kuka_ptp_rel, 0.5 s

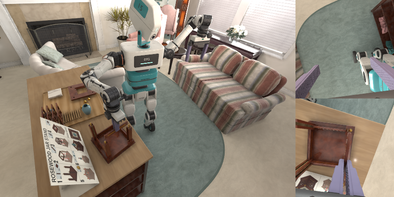R joints 91 41 -73 64 83 -107 -89, 570 -341 1047, 0 -1 -100, 93 36 -1, 6. L joints 8 137 24 104 -36 102 -152, 298 325 1266, 0 0 -100, 0 -100 0, 128. Torso joints 390. Base. Camera 1061 -381 1716, -68 31 -67, 36 93 6

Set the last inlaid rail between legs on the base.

R: PTP_REL {A1 -0.06, A2 -0.82, A3 -0.95, A4 -1.07, A5 0.24, A6 1.04, A7 -1.13}
R: GRIP(0.3)
